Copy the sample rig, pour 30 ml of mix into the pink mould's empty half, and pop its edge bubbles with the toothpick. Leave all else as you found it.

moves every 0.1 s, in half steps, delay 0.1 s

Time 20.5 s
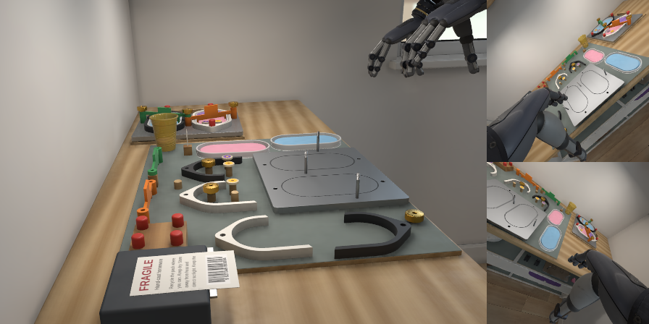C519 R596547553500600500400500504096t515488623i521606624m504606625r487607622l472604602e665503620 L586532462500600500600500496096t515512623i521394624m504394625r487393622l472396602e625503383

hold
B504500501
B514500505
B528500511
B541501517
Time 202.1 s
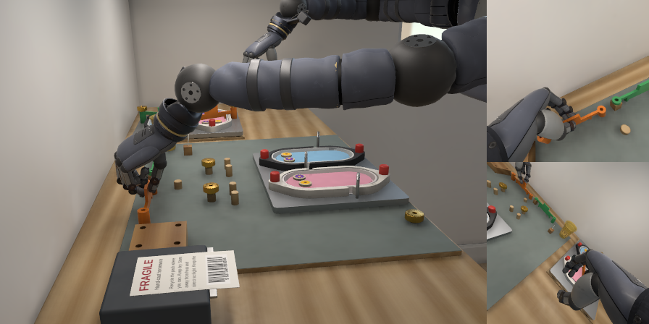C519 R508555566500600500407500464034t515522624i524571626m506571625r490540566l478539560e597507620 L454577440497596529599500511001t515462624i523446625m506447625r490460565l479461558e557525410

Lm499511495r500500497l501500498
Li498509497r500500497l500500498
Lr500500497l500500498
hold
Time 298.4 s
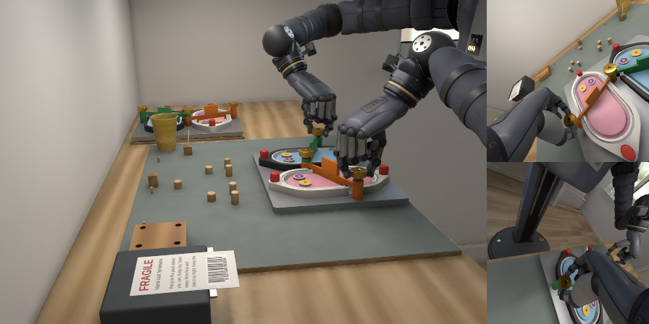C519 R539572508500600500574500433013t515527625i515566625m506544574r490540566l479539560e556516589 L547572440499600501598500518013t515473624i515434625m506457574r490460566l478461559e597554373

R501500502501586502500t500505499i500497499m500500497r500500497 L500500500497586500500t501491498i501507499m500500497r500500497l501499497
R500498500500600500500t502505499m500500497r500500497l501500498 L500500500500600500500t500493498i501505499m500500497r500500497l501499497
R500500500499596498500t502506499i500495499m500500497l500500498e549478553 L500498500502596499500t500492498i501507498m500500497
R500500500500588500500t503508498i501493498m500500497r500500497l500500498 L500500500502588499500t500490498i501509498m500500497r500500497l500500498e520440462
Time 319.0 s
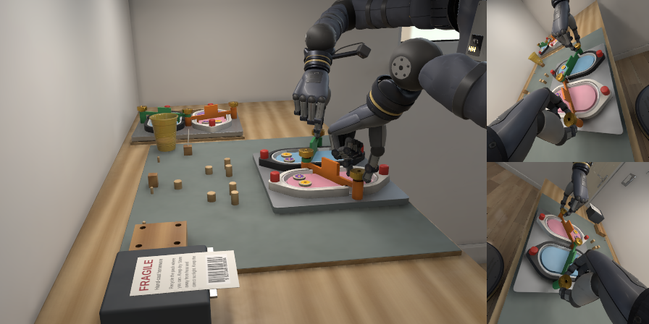C519 R539573508500600500464500407011t513529624i516565625m506544567r490540560l479540554e572513606 L547573440500600500552500415011t515471624i516434625m506456567r490460559l479460553e608544361

R502500499500582500500t505514496m500500497r500501498l500501498 L501500502500582500500m500500497
R502500499501588502500 L501500502500588500500m500499498r499499499l500499499
R500500497501600502500 L501500502499600498500
R499498498501598502500m500501499r500501499l500501499e436532423 L501500502499600498500
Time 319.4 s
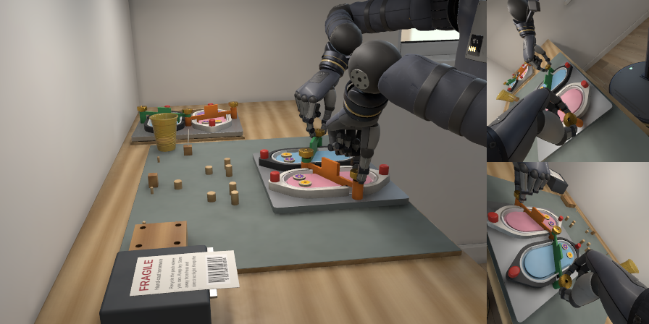C519 R539573508501600500417501445011t514529624i515565625m506544564r490541557l478541552e568518602 L547573440499600500494500400011t515471624i515435625m506456564r490459557l479459552e599544366

R499498498501580502500 L501498502500582500500m500500499r500498499
R502498499501554502500 L503498500500554500500
R502498499501526502500m500501499r499501499 L503500500499526498500
hold
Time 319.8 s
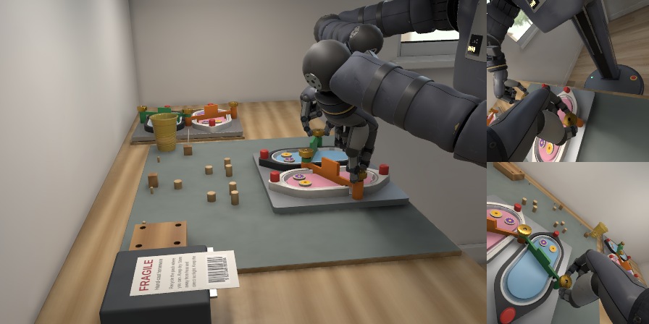C519 R539573508500600500400500500012t514528624i515565625m506545563r490542556l478542551e558524589 L547573440500600501440500420012t516471624i515435625m506455563r490457556l478459551e587544374

hold
R500498497500496500500t504511498i501490498 L503498500498496501500t499489497i501509497
R499498498500490500500t501504499i500496499 L501498502498488501500t500496499i501503499
R500498500500476500500t500499500i500501500 L501500502500474500500t500501500i500499500
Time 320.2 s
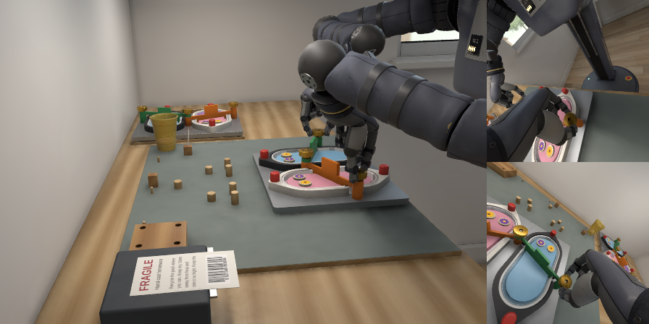C519 R539573508500600500400500502012t514528624i515565625m506545562r490543556l478542551e558524589 L547573440500600500438500422012t516472624i515435625m506455562r490457556l478459551e586544375

R502500499500456500500t500498500i500502500 L502500499500456500500t501502500i500498500
R502500499500426500500t500498500i501503500e547472560 L502500499500428500500t501502500i500496500
R500500500500404500500t500498500 L500500500500404500500t501502500
R501498502500402500500e551456559 L500500500500402500500t500502500
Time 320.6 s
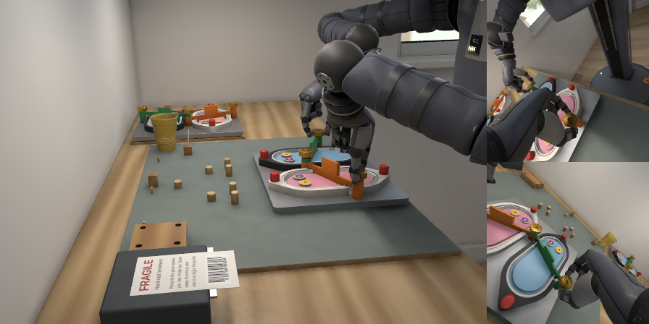C519 R539573508501600500405501469016t515525625i515568625m506545562r490543556l478542551e563521597 L547573440500600500467500406016t516475624i515432625m506455562r490457556l478459551e593544370

R501498502500410500500 L502500499500412500500
R498500501498418501500t500498500i499500500m500499505r500499504l501499503 L500500500501418502500m500501505r500502503l500500503
R497500500497422500500t500499500i499501500m500499506l500499503e507474508 L500500500501422502500m500501506r500501503l500501503
R498500501499426498500m500500506r501497504l501498506 L500500500500424500500m500500506r500502506l501502506e530522501
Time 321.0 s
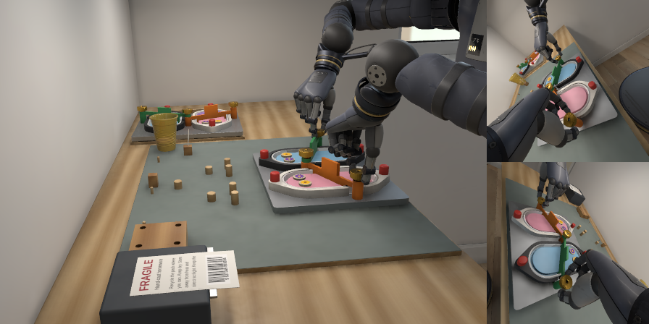C519 R539573508500600501445501416018t514524625i516569625m506545563r490542557l478542551e571513605 L547573440500600500534500406018t516476624i515430625m506456564r490457557l478459552e606543362

R498498501500424500500i500501500m500501504r500499505l500499503 L500500500500424500500m500500506r500501503l500501503e519538516
R500500500500420500500m500500502r500499505l500500503e479512481 L500500500500422500500t499500500i500499500m500500502l500500503
R502500499497418500500t501502500m500499505r500500504l501499504e475536474 L500500500500418500500t499499500m500500505r500501505l500501503
R502500499499410498500t501506500i500496500r500500503l501499503 L500500500500410500500t500495500i500503500l501501503
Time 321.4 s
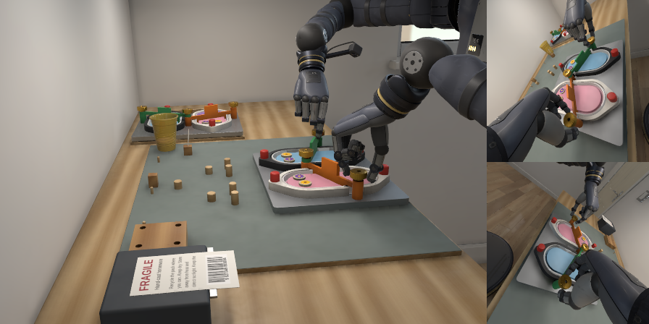C519 R539572508500600501499501400019t514523625i515570625m506545570r490540563l478540556e568511603 L547573440500600500579500439018t516476624i515430625m506456571r490459561l478460557e610549363

R500500500500398500500 L498500501499398498500t500495500
R500498500500404500500t500501500i500496500 L497500500499404498500t500495500
R502500499500424500500i500495500 L499500498498424501500t500499499i500499500
R502500499500466500500 L500500500498468501500t500494498i500504499m500500499r500500499l500500499
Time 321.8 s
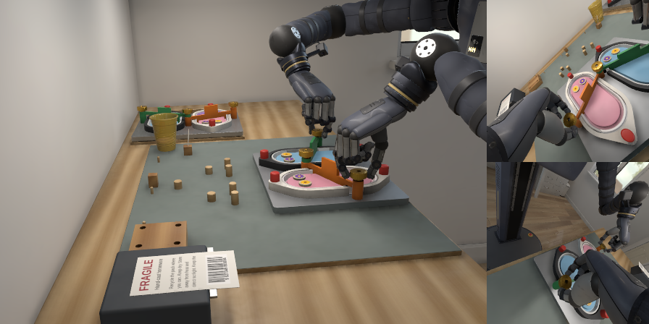C519 R539572508500600500563500422014t515527625i515567625m506544574r490540566l479539559e559517593 L547573440500600501600500503014t515473625i515432625m507456575r490460566l479461560e602560375

R500500500500516500500t500506499i500497499 L501500502497518500500t501489497i501509498m500500497r500500497l500500497
R501500502501562502500t501512497i501494498m500500498r500500497l500500498 L500500500497562497500t501487497i501511498l501500497
R501500502501592502500t501516496i501489497m500500497l501500497e551486562 L500500500499592498500i501509498m500500497r500500497
R500500500500600500500i502489497m500500497r500500497 L500500500500600500500t500488497i501510498m500500497r500500497l501499497
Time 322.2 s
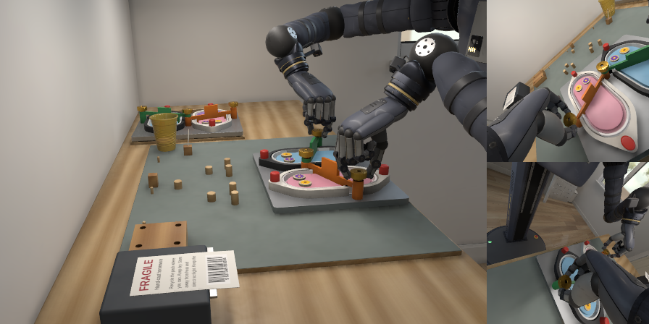C519 R539573508500600500559500419012t514527624i515565625m506544574r490540565l479539559e560518594 L547573440500600500600500498012t515472624i515434625m507456572r490460564l479461557e603559374

R500500500499594498500t503514497i502488497m500500497r500500497l501501497 L500500500501594502500m500500497r500500497
R500500500500586500500m500500497r500500497 L500500500503586500500m500500497r500500497l500500498
R502500499500580500500m500500497r500500497l500500498 L500500500502582499500i502510497m500500497r500500497l500500498
R502500499498578501500m500500497r500500497l500500498 L500500500502580499500
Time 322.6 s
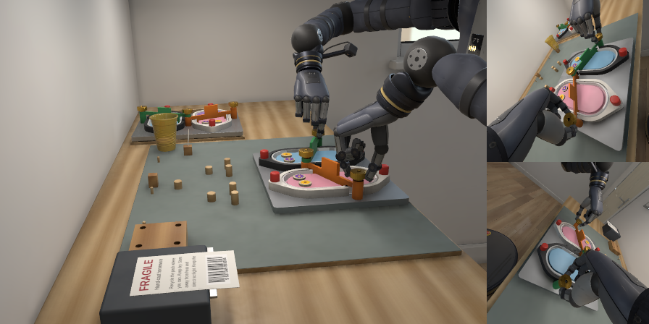C519 R539573508500600501493501400011t514529624i516565625m507544569r490540561l479540555e569515604 L547573440500600499576500435011t515471624i515434625m507456568r490460560l479460554e610547362

R503500500500578500500 L500500500502578499500m500500497r500499498l500499498
R503500500500580500500t504514496m500500497r500501498l500501498 L500500500500580500500
R502502499501584502500 L500500500500584500500m500500497r500499499l500499499
R502500499501592502500m500500497r500501498 L500500500500592500500
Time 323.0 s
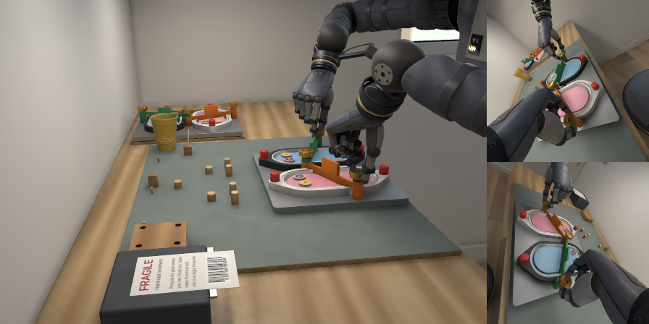C519 R539573508501600500439501421011t513529624i516565625m507544566r490540558l479540553e572516606 L547573440500600499527499404011t515471624i516434625m507456565r490460558l479460552e605544363

R499500498500602500500m500501498l500501499 L500500500500602500500m500499498r499499499l500499499
R499500498500598500500 L500500500500598500500
R499500498501580502500t504513496m500501499r499501499l500501499e444528426 L501500502500580500500
R502500499501554502500 L501500502500554500500r500498499
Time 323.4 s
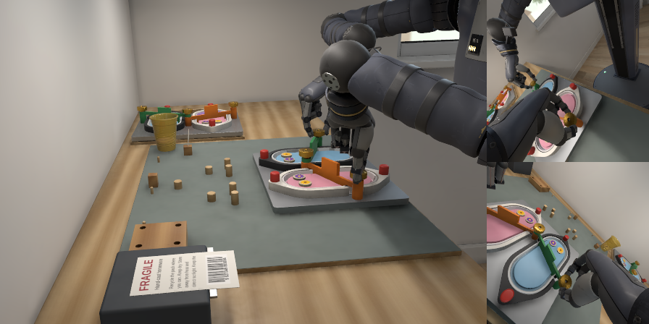C519 R539573508501600499402501479012t514528624i516565625m507545563r490541557l478541551e563524595 L547573440500600500458500409012t515471624i516435625m507455563r490459557l478459551e591545371

R502498499503526500500 L501498502500526500500
Rt505514497r500502499
hold
hold
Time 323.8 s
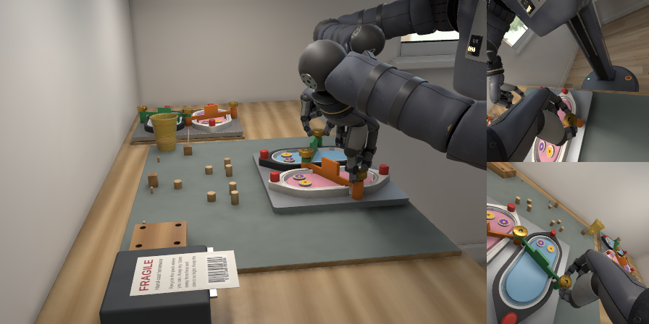C519 R539573508500600500400500503012t514528624i516565625m507545563r490542556l478542551e558526588 L547573440500600500437500423012t516472624i516435625m507455562r490457556l478458551e586545375

R499500498500496500500t503508498i501494498 L501500502500494500500t500493498i501505499
R499500498500490500500t500501500i500499500r500499500 L501500502500488500500t500499500i500501500
R502500499501474502500t500499500i500502500 L500500500498474501500t500501500i500499500
R502500499503456500500t500498499i500503500 L500500500498456501500t500502500i500497500
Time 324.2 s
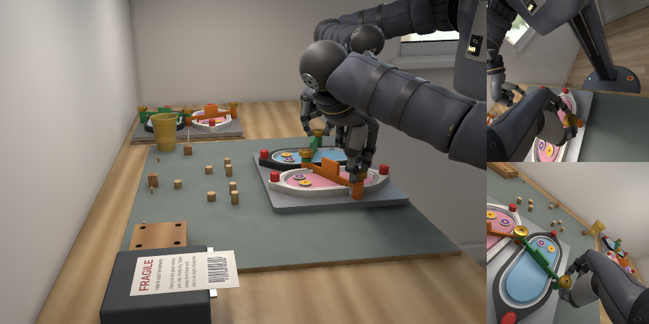C519 R539573508500600499400500498014t514527625i515566625m507545563r490543556l478542551e559525591 L547573440500600500441500419014t515474624i516434625m507455562r490457556l478458551e588545374

R500500500502428499500t500497500i500503500 L500500500500426500500
R500500500499404498500t500497500i500503500e560460572 L502500499500404500500
R501500502498402501500e552452561 L502500499500402500500i500501500
R501500502498410501500i500501500 L500500500501410502500i500501500
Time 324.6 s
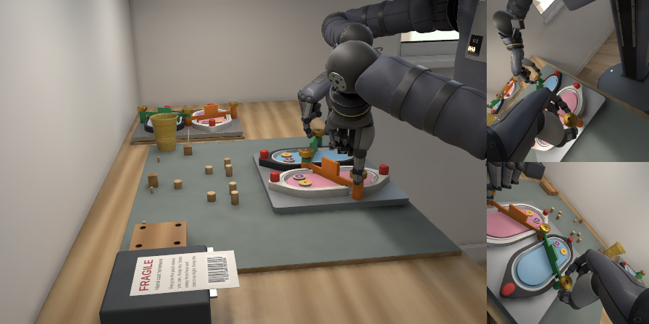C519 R539573508501600501412501452018t514524625i515569625m507545563r490542556l478542551e567521600 L547573440500600500486500401017t515475624i516432625m507455562r490457556l478458551e597545367

R498500501499416498500m500499505r500499502l500498504 L500500500501418502500t500502500i499500500m500501504r500501502l500501501
R498498501499420498500m500498507r500498506l500499503 L500500500500422500500i499498500m500502507r500500504l501502505
R498498501500422500500m500498507r500499505l501498506 L500500500500422500500m500502507r500501503e528518499
R500500500500422500500m500500506l501499504 L500500500500422500500m500500505e522540516
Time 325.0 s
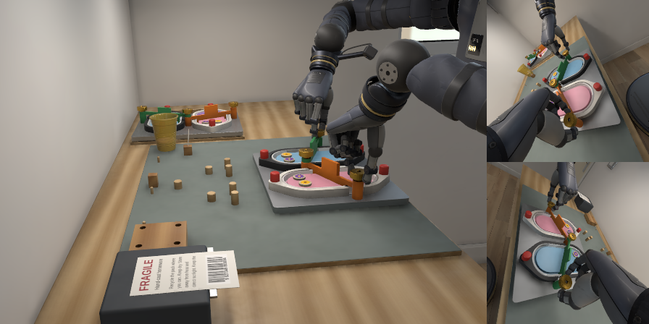C519 R539573508501600501458501409019t514523624i515570625m507544567r490541558l478540553e572514606 L547573440500600500547500412017t515476624i515432625m507457566r490458558l478460552e608544361

R499500498498420501500r500500502l501499504 L500500500500420500500m499499503r500500502l500500503
R499500498497416500500t501502500i500498500m500501504r500499505l500500503 L500500500500418500500t500498500m499499504r500502506l500500504
R500500500499408498500t501506500i500495500 L500500500500408500500t500495500i500503500r500502506
R503500500500398500500r500500503 L498500501500398500500
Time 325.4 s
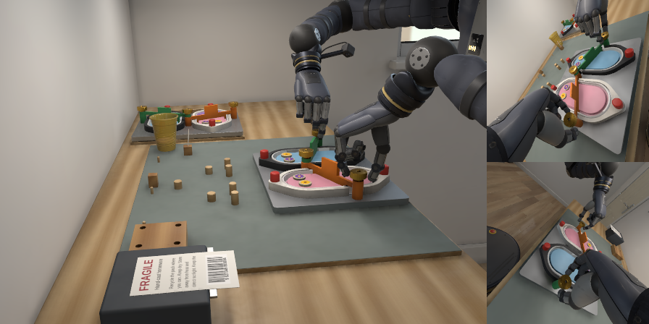C519 R539573508500600500515500401018t514524625i515570626m507544573r490540563l479539558e567514601 L547573440500600500588500453018t515477624i515430625m506457572r490458562l479461557e610552365

R503500500500406500500t500502500i500495500 L497500500498406501500t500496500
R502500499500426500500t500504499i500496499m499500500 L500500500497426500500t500501500i500504500
R502500499500472500500t501509498i501493498m500500497r500500498l501500498 L500500500499472498500t500501500
R500500500500522500500t501513496i502489496r500500497 L500500500499522498500i500504501
